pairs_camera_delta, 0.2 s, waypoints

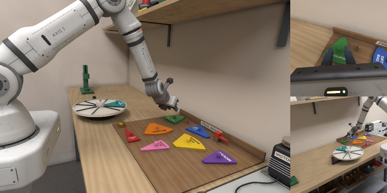R 146 61 917, 48 44 76, 78 19 -60, 30. Camera 374, 3 -97 -26

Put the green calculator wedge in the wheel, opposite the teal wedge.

position x=+7 y=+11 z=+13 rotation rx=+0.0 ry=+0.0 rz=-0.1
